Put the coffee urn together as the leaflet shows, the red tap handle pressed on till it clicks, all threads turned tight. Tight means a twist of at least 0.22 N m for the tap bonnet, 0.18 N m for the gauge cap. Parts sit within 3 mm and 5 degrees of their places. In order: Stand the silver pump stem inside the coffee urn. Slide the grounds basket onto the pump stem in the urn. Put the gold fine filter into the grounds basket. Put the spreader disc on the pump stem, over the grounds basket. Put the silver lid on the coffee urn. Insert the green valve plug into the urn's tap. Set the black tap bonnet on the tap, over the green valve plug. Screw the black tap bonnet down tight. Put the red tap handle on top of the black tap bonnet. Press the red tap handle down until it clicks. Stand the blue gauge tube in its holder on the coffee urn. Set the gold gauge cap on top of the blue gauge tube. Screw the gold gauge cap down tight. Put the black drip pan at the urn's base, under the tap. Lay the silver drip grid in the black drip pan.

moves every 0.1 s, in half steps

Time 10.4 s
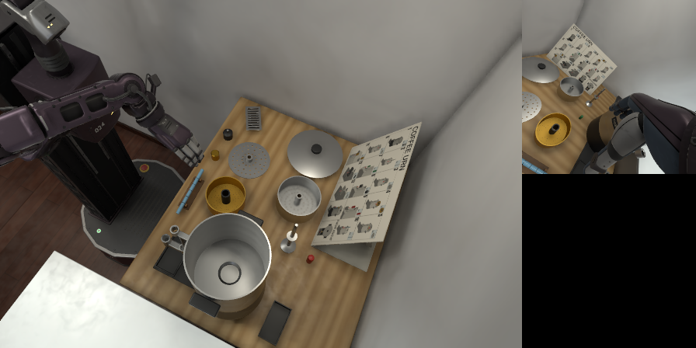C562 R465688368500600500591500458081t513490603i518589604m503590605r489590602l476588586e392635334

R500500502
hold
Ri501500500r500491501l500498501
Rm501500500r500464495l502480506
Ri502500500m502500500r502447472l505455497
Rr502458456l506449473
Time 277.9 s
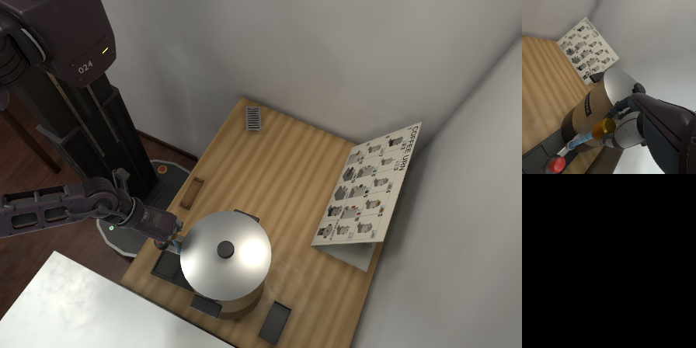C562 R460702320500600500599500487008t507529605i518562606m506538553r492536547l482535542e378634302

hold
R506500502500506498500
hold
R506498502500506500500
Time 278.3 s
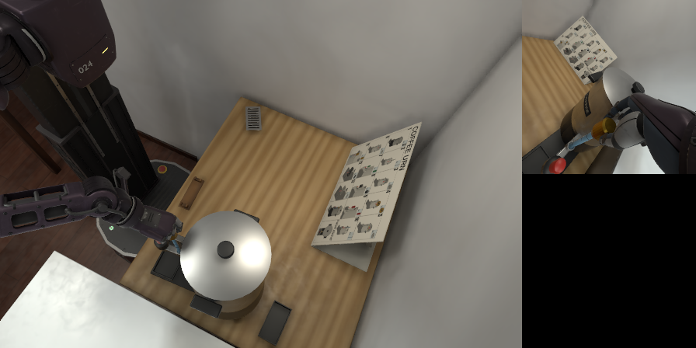C562 R460702320500600500599500484009t509529605i518562606m506538553r492536547l482535542e378635302

hold
R506498502500504500500
R506498502500504498500
R506498502500506498500
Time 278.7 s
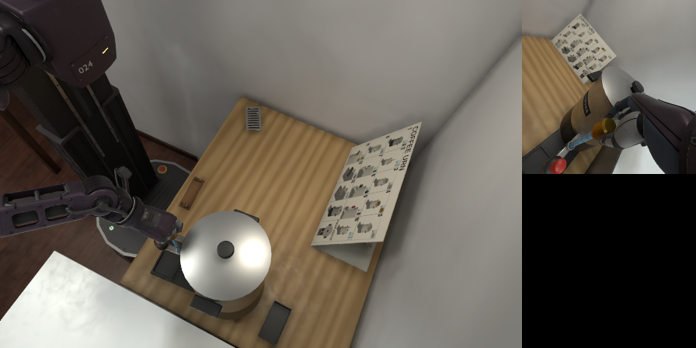C562 R460702320500600500598500482009t509529605i518562606m506538553r492536547l482535542e378635302

hold
R506500502500506500500
R506500502500510500500
R506498502500512500500
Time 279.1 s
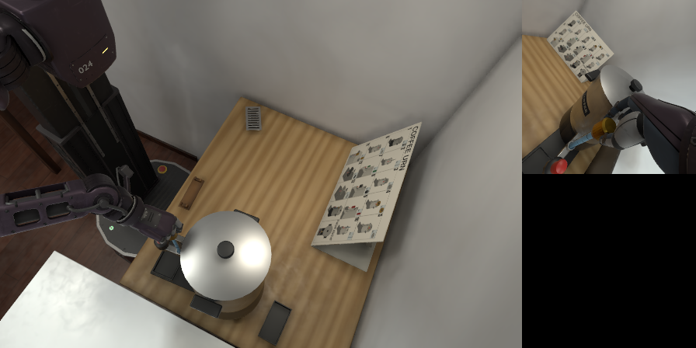C562 R460702320500600500597500477008t508529605i518562606m506538553r492536547l482535542e378635302

hold
R506500502500506498500
R502500502500500500500
hold
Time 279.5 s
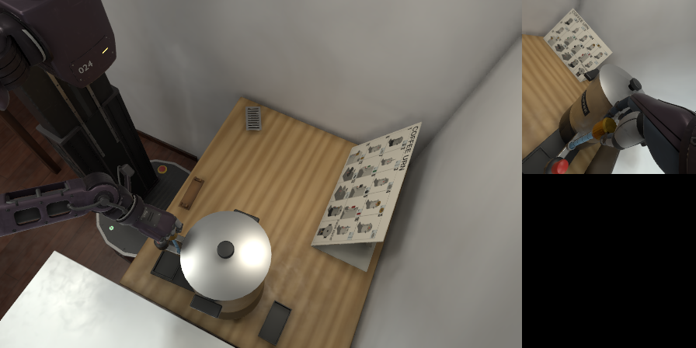C562 R460702320500600500597501476008t508530605i518563606m506538553r492536547l482535542e378636302

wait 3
Rt514529487i498474491
R504498502498498498500t504509498i498493499
R506498500498492498500t500499500i500501500
R506500498500486500500t500497500i501504500
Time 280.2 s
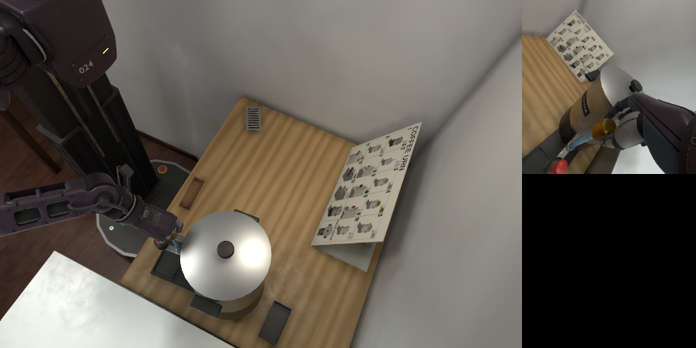C562 R460702320500600500598500479011t506527606i518563606m506538553r492536547l482535542e378635302

R508500498500478500500t501495499i501506500
R508500500500470500500t504482498i498511500m500499504r500499504l500499501
R508500501500464500500t506482498i496506500m500498506r500499503l500498504
R506500502500462500500t505489499i496500500m500499506r500498504
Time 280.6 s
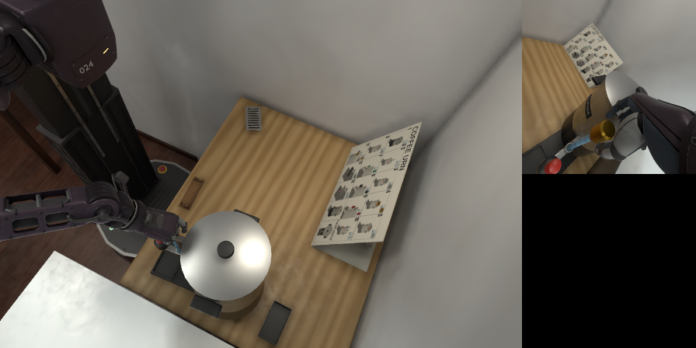C562 R461702320500600500600500498030t510512604i516573606m506537557r492535550l481534544e378634301

R504498502500462500500t502499500i497494500m500500505r500499504l501499505
R502498502500466500500t500503500i498494499r500499504
R502498502500472500500m500500502r500500503l501500503
R500500504500478500500t500502500
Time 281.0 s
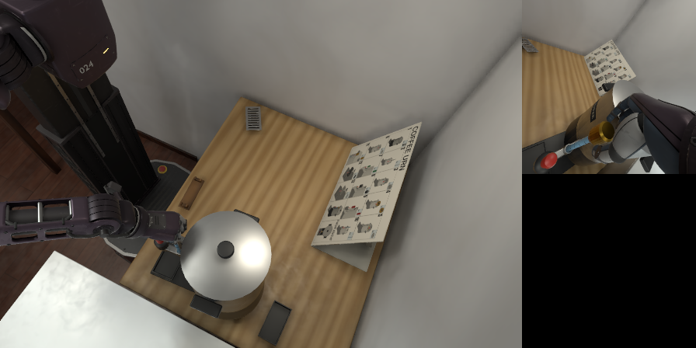C562 R462702320500600500598500522028t512511604i513566605m506536561r492534554l482533549e380632301

R500498504500484500500l500500501e506492498
hold
R500500502498496500500
hold
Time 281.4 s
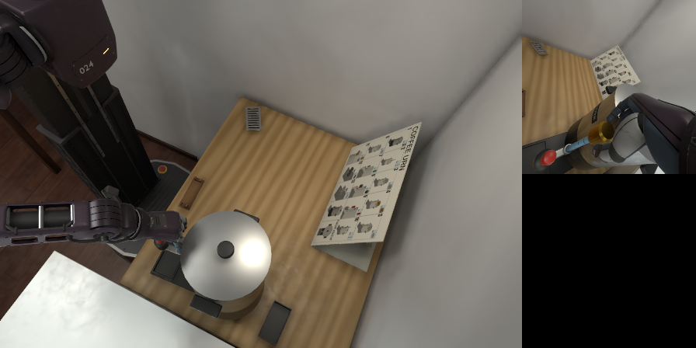C562 R462701320500600500596500529027t512512604i513566605m506536562r492534555l482533550e380631301

R500500504500500500500
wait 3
R498500504t500505500i500495500
R496500504
Ri500495500
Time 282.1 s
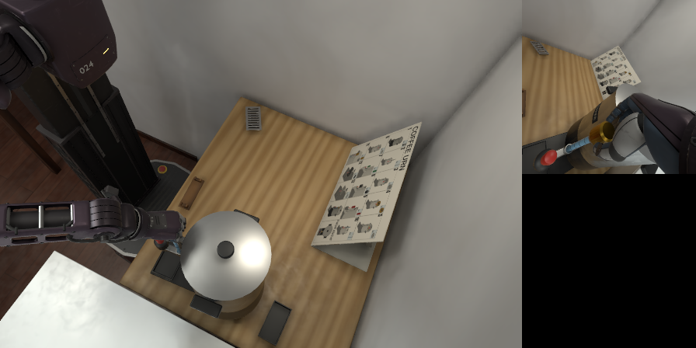C562 R462702320500600500596500529021t512515604i513563605m506536562r492534555l482533550e380631301

Rt500504500i500496500
Ri500496500
Rt500503500i500496500
Rt500504500i500496500
Rt500505499i500496499
Rt501517495i502484495m500500498r500500498l500500499
Rt503529490i505473489m500500497l500500498
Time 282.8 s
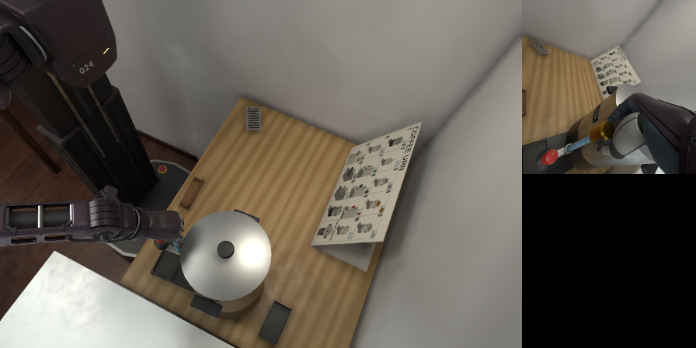C562 R461702320500600500596500529013t513520604i512557605m506536561r492534554l482533549e380631301

Rt503531487i505470486r500500497l501500498
Rt503532487i506469486m500500497l501500498
Rr500500498l501500498
Rm500500497r500500498l500500498
Rr500500498l500500498
R500498504500502500500
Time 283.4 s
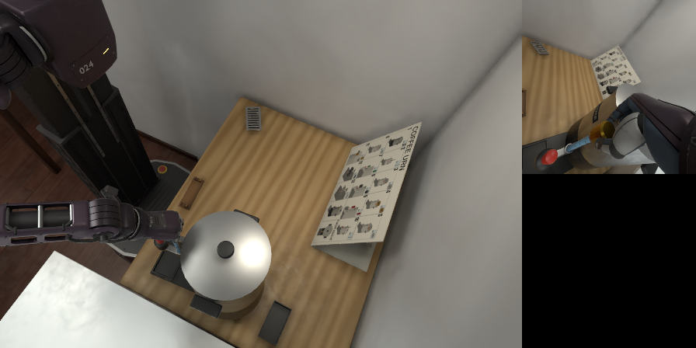C562 R461702320500600500596500529013t513521604i513556605m506536556r492534550l483533546e380631301

R500498504500506500500t503532486m500500498r500500498l500501498
R500498504500510500500
R500498504500512500500
R502498502500512500500m500501499r499501499l500501499
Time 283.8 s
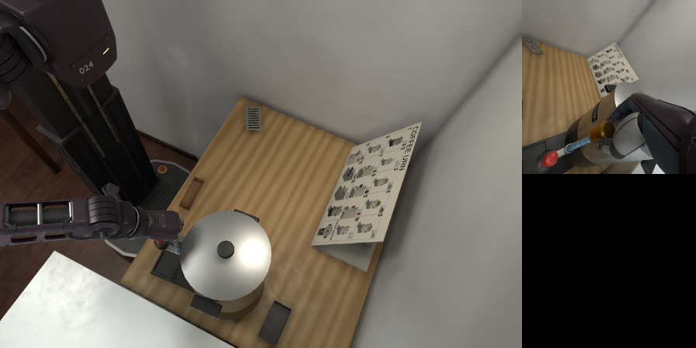C562 R461702320500600500597500523013t512521604i513556605m506536554r492534549l482534544e380631301

R502498502500512500500
R502498502498512500500
R500498502498512498500
R500498502500512500500t506532486m500501499r500501499
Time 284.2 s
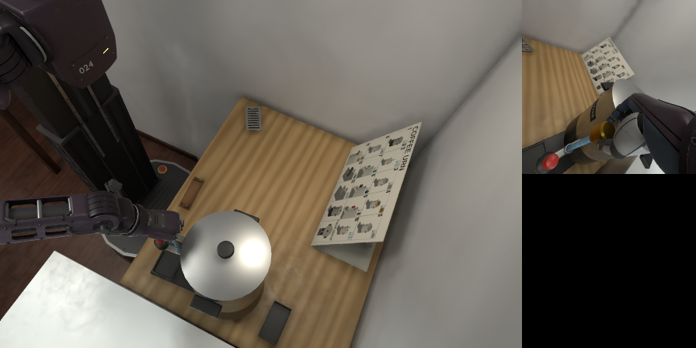C562 R461702320500600500599500515013t510521604i513556605m506537553r491534548l482535543e379632301

R500498502500512500500
R502498502500512500500
R500498502500512500500
R500498502500512500500
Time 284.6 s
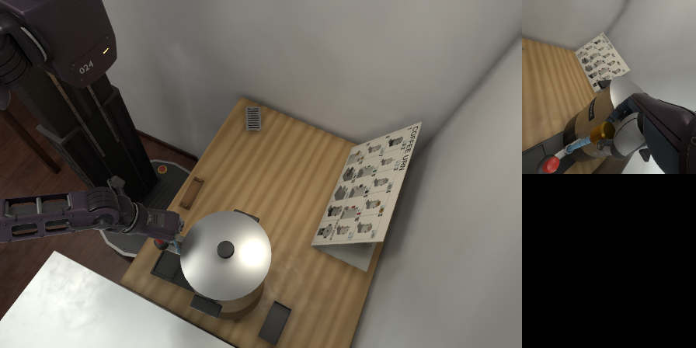C562 R461702320500600500600500507013t509521604i514556605m506538553r491535547l482535543e379633301

R500498500500512500500t509533486r500501500
R500498500500512500500
R500498500498512500500
R500498500498512500500t511533486
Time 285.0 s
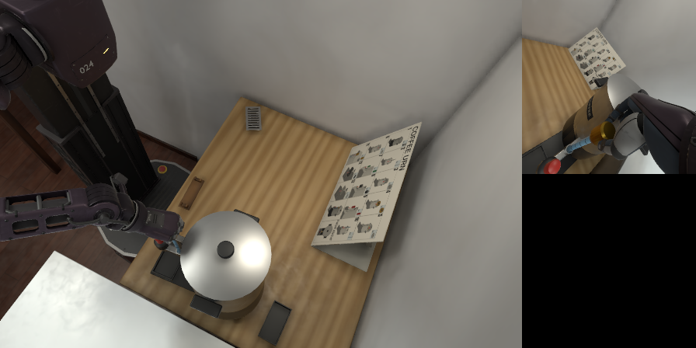C562 R462702320500600500600500499013t508521604i514556605m506538553r492536547l482535543e378634301

hold
R500498502500506500500
hold
R500498502500506500500t512533486i504471486
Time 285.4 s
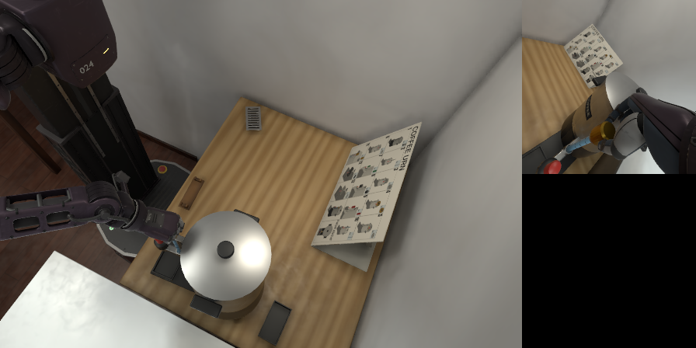C562 R462702320501600500600499495013t508521604i514556605m506538553r492536547l482535543e378634301

hold
R500498502500506500500t513533485
hold
R500498502500506500500
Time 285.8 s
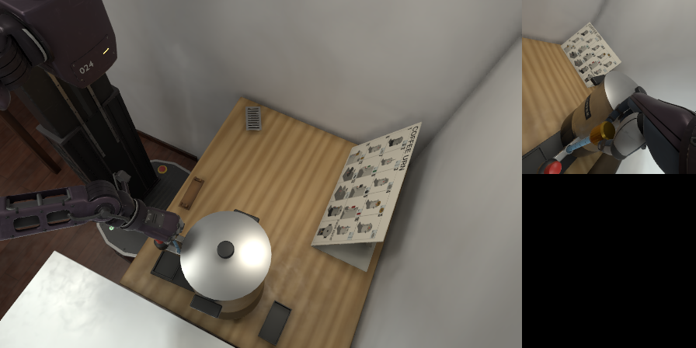C562 R462702320501600500600499492013t508521604i514556605m506538553r492536547l482535543e378634301

Rt514533485
R500500502500500500500
hold
hold
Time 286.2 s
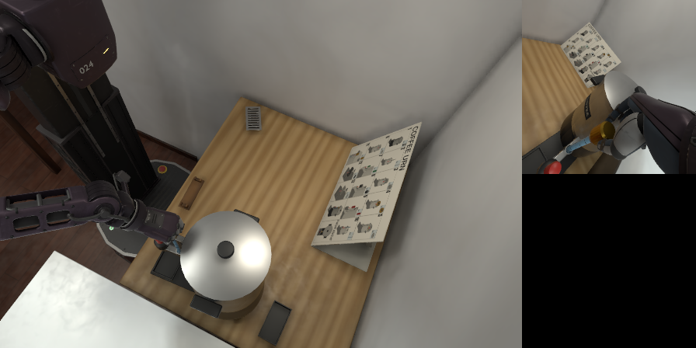C562 R462702320501600500600499492013t509521604i514556605m506538553r492536547l482535543e378634301

Rt515533485
hold
Rt515532486i504471487
R500498504t508516496i501486496
Rt499500500i501500500
Rt499498500i500502500
Rt500496500i500504500
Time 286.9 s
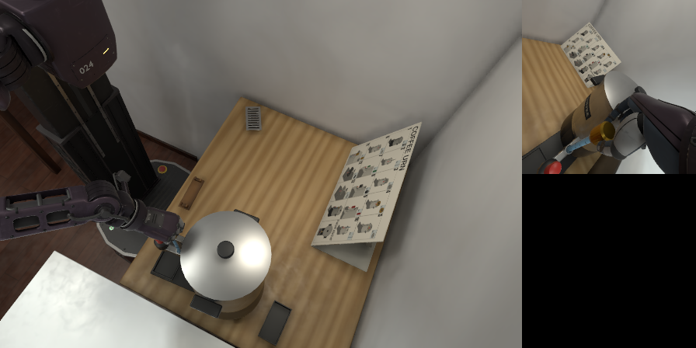C562 R462702320501600500600499492016t508519604i515557605m506538553r492536547l482535543e378634301

R500490502t502489500i499511500m500499503r500500501l500500501
R500476502t503489500i499512500m500500505r500497503l501498502
R500456502t503494500i499506500m500500505r500498505l500499504
R500438504t502499500i499501500m499500505r500499503l500499503
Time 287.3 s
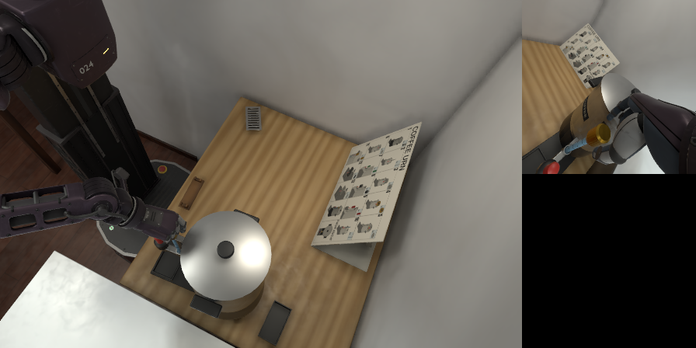C562 R461697320501600500600499492032t511509604i514569605m506538557r492534550l482533545e377633301

R500436504t501501500m499499504r500500502
R500448504t501501500m500499504r500500502l500500501
R500466502l500500501
R502480502r500500502l500500501
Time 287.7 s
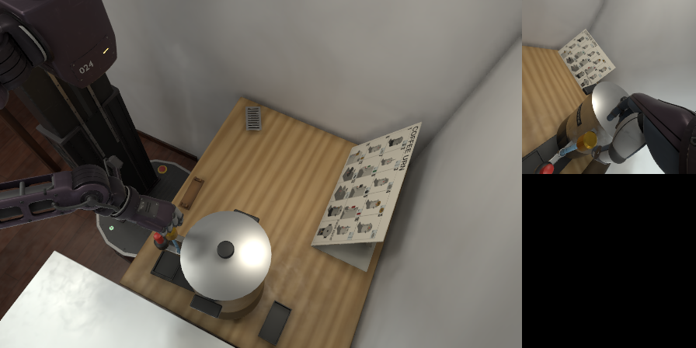C562 R461687320501600500600499492030t512510604i513568605m505537562r492534553l482533547e375629302

R502490502t500501500r500500502l500500501
Rl501500501
Rl501500501
Rr500500501l500500501
Rl500500501
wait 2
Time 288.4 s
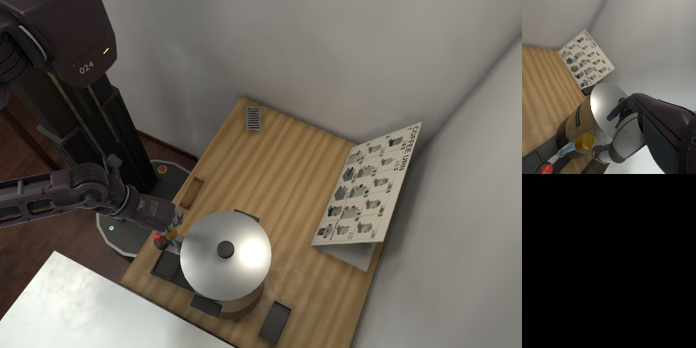C562 R462685320501600500600499492029t512510604i513568605m505537562r492534556l482533550e375629302

B501501501
B505505510
B513512524
B522521541
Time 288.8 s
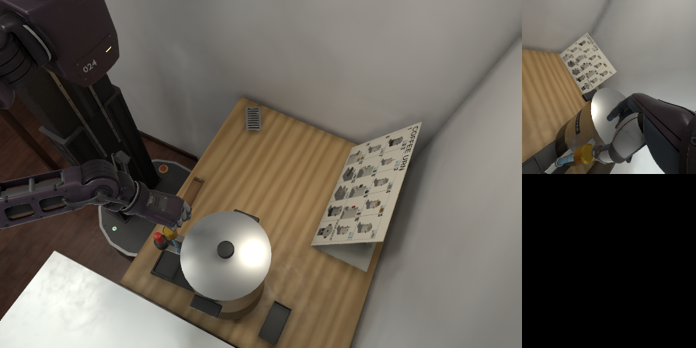C562 R469685324502600500600498496029t512510604i513568605m505537562r492534556l482533550e382629302

B530529555
B535535566
R506500504 B538539573
B538539575
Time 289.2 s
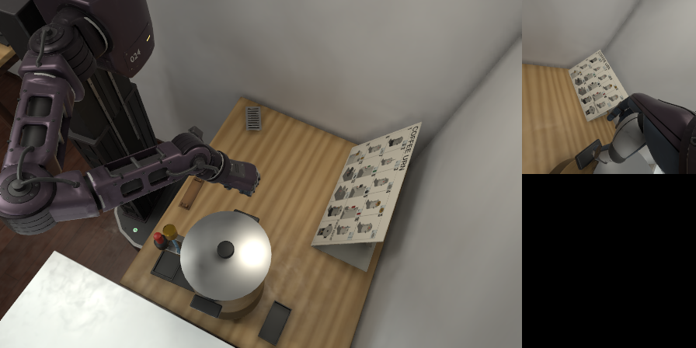C562 R507686347501600500599499515029t512510604i513568605m505537562r492534556l482533550e421629307

B537538573
B533534564
B529529554
B521521541
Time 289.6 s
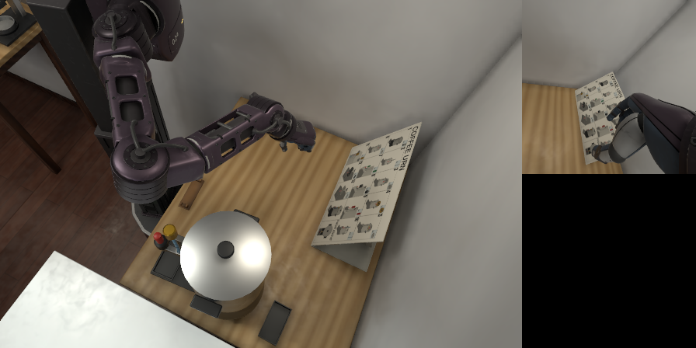C562 R537686374500600500595500532029t512511604i513568605m505537562r492534556l482533550e461629321

B513512525
hold
hold
hold
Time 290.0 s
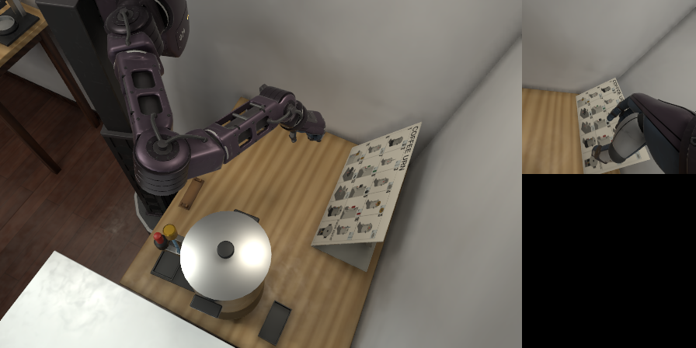C562 R540685378501600501594499535029t512511604i513568605m505537562r492534556l482533550e469629325

hold
hold
hold
hold
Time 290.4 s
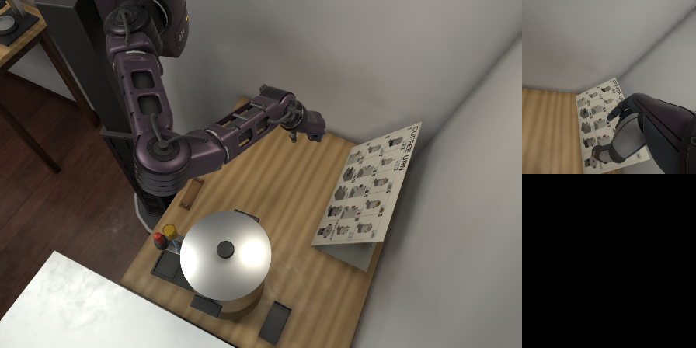C562 R541685378501600500594499535029t512511604i513568605m505537562r492534556l482533550e470629325

hold
hold
hold
R506500500500504496500
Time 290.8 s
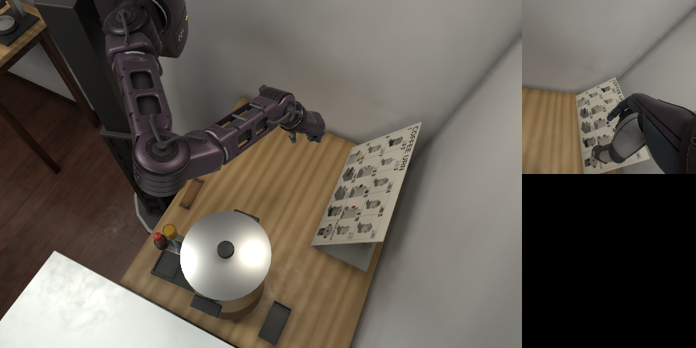C562 R541685378501600501594499535029t512511604i513568605m505537562r492534556l482533550e470629325

R514502493500510492500
R521504485501518486500
R527506480501522482500
R531508476501526478500
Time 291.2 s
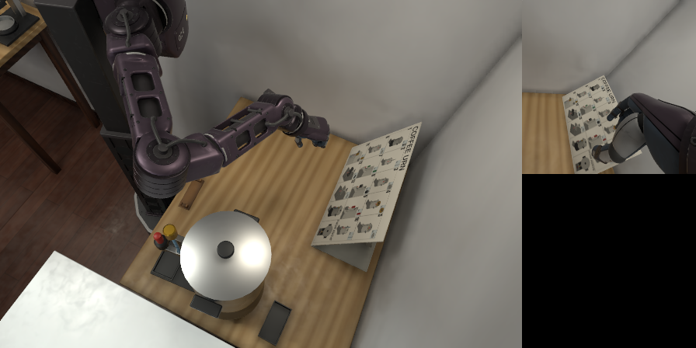C562 R546686374511599500597489523029t512511604i513568605m505537562r492534556l482533550e469631325

R534510474499528476500
R536510474499530476500
R537508476500528476500
R535508476500528476500
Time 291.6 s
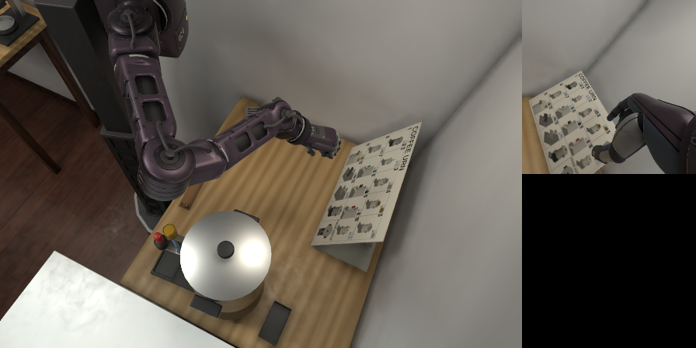C562 R554688369527596497596473503029t512511604i513568605m505537562r492534556l482533550e470635325

R536508474500528476500
R537508476499528476500
R537508476498530474500
R535508478500528476500
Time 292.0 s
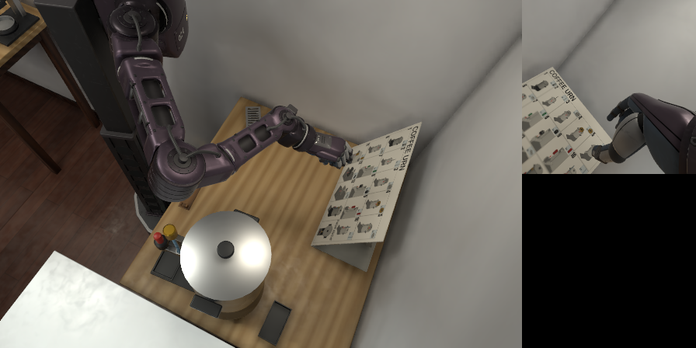C562 R562690363541591490589458484029t512511604i513568605m505537562r492534556l482533550e474640327

R533508478501526478500
R525506482501520482500e521512511
R517504489499516486500e517510509
R510500493
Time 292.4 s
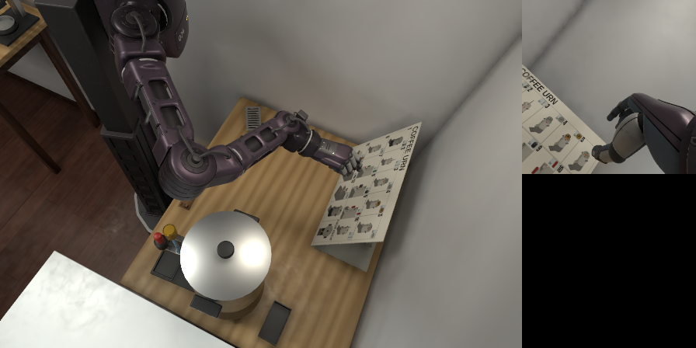C562 R567691359550586485581448472029t512511604i513568605m505537562r492534556l482533550e478643329

R504500500500504496500
R502500500500502498500
R500500502
hold
hold
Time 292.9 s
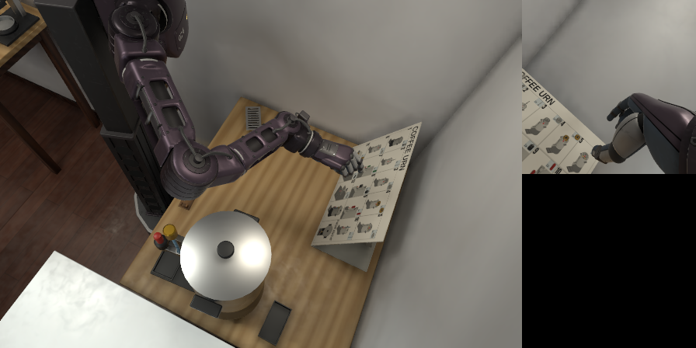C562 R567691359550585484580447472029t512511604i513568605m505537562r492534556l482533550e479644330

Re492512499
Re486526499
Re480542501
Re478552505
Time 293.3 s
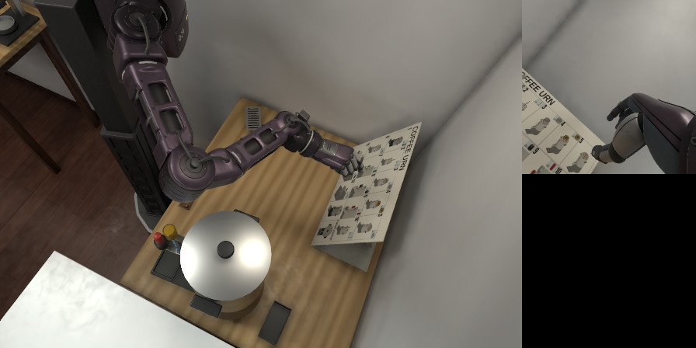C562 R567691359550585484580448472029t512511604i513568605m505537562r492534556l482533550e477649330

Re478552507
Re479552509
Re479554513
Re479558517
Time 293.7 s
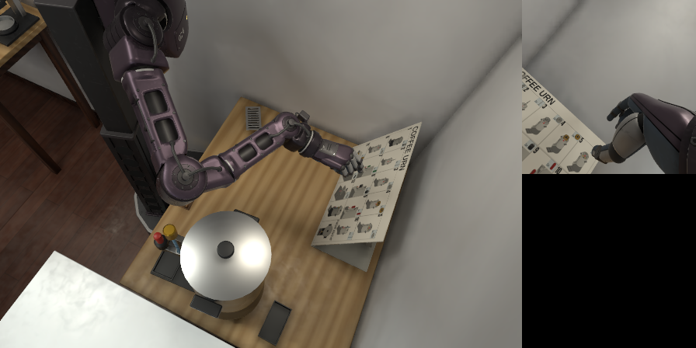C562 R567691359550585484580448472029t512511604i513568605m505537562r492534556l482533550e472660332

Re479560521
Re482564527
Re482568535
Re483570543
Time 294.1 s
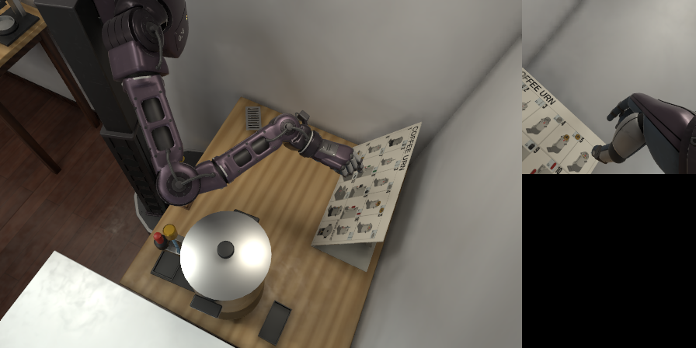C562 R567691359550585484580448472029t512511604i513568605m505537562r492534556l482533550e469672337

Re485570551
Re490570559
Re492570567
Re497568576
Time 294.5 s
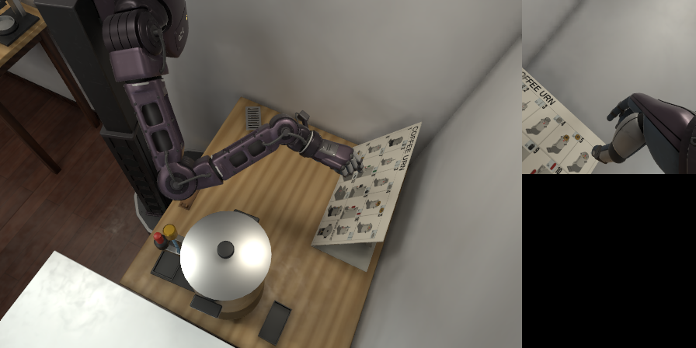C562 R567691359550585485580448472029t512511604i513568605m505537562r492534556l482533550e466686348

Re501562584
Re508556592
Re512548593
Re516538591
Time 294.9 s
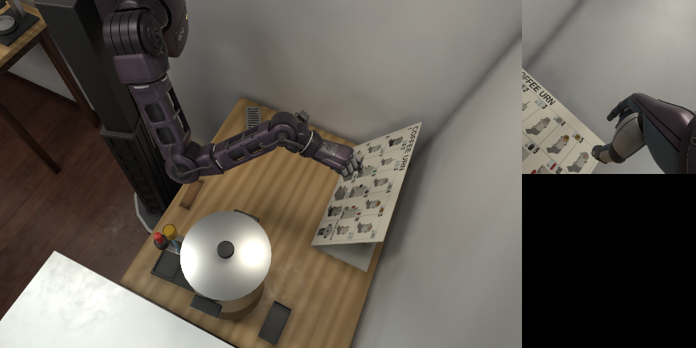C562 R567691359550585485580448472029t512511604i513568605m505537562r492534556l482533550e467698366

hold
hold
hold
hold
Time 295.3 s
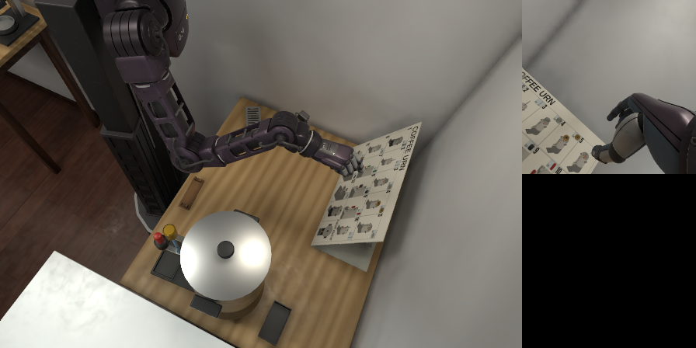C562 R567691359550585484580447472029t512511604i513568605m505537562r492534556l482533550e468700373

R498504502e502508506
R500514504e502520506
R500528504e502532502
R500538502e500540498
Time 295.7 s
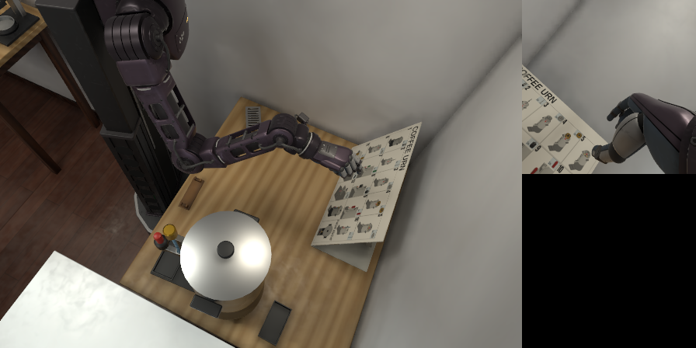C562 R567694359550585484580447472029t512511604i513568605m505537562r492534556l482533550e469704374

R498550500e496546500
R498554502e494548502
R500552504e496546502
R500546504e498544500
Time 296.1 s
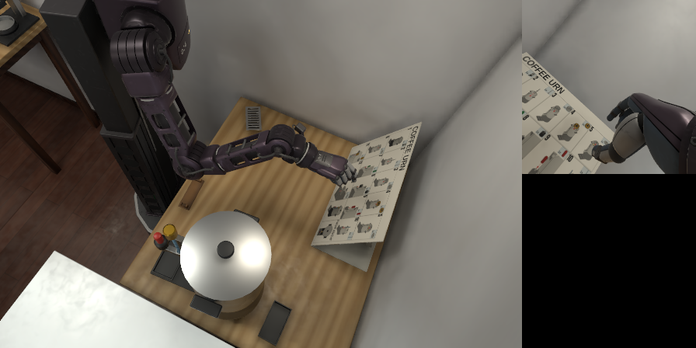C562 R567705359550585484580447472029t512511604i513568605m505537562r492534556l482533550e468713374

R500540502e500542498
R500540502e500542498
R500540502e500544498
R498540502e500544500
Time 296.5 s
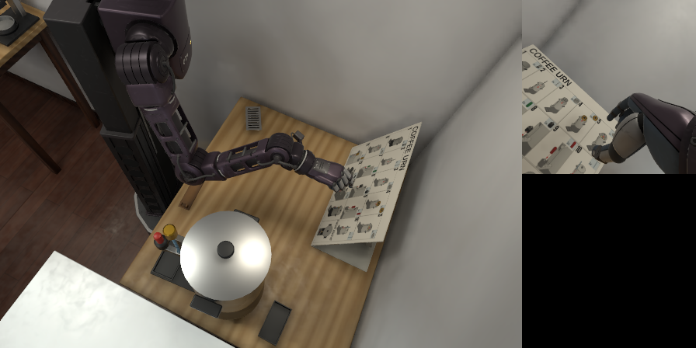C562 R567713359550585484580447472029t512511604i513568605m505537562r492534556l482533550e468722374

R498544502e500546500
R500544502e500546500
R500544502e500546498
R500544502e500544498
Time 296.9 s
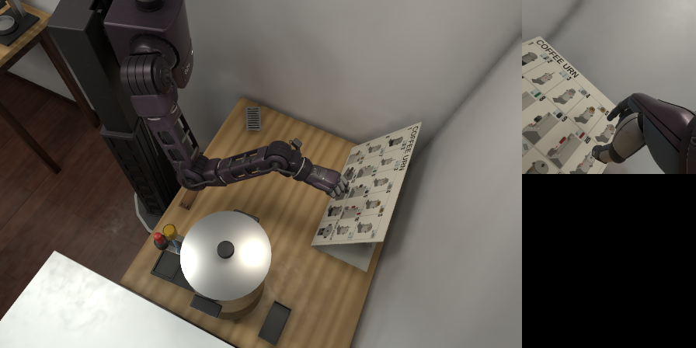C562 R567723359550585484580447472029t512511604i513568605m505537562r492534556l482533550e468731374

R498546502e498546500
R498544502e500546500
R498544502e500546500
R500542502e500544498
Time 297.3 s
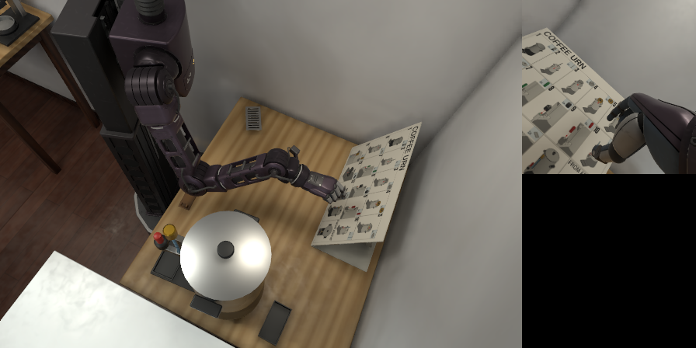C562 R567732359550585484580447472029t512511604i513568605m505537562r492534556l482533550e468740374

R500538502e502542498
R500528502e506538496
R500514502e504524498
Re502510498
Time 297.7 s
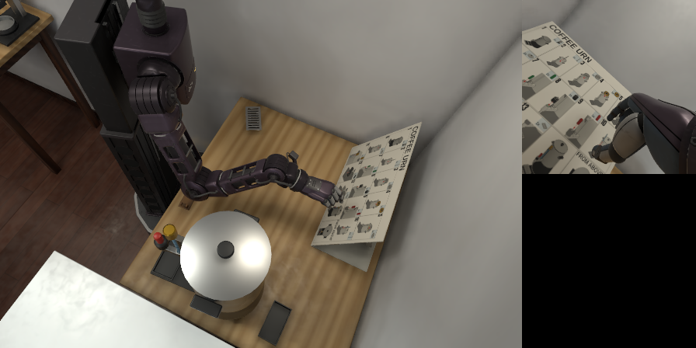C562 R567738359550585484580447472029t512511604i513568605m505537562r492534556l482533550e469748373

hold
hold
hold
Rt504502501i500503500m500500501
Rt524513499i501516498m499499513r500500504l500500501
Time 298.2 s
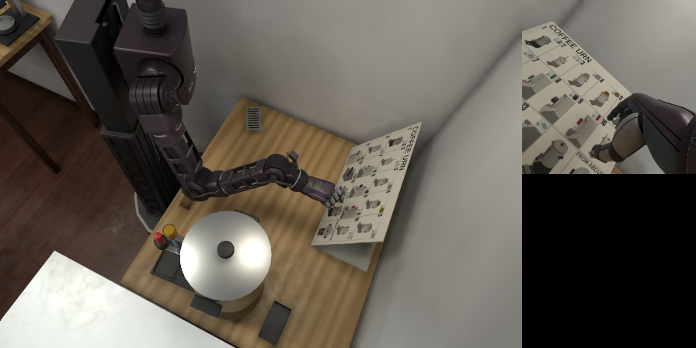C562 R567738359550585484580447472029t515512605i513570605m505536563r492534556l482533550e469748373

Rt542533489i504533491m498524538r499506527l500499511
Rt540550474i506541482m498569536r495540544l494518534
Rt517557463i507530483m499585510r495577527l484554531
Rt492547467i506516488m500563487r495576500l483564510
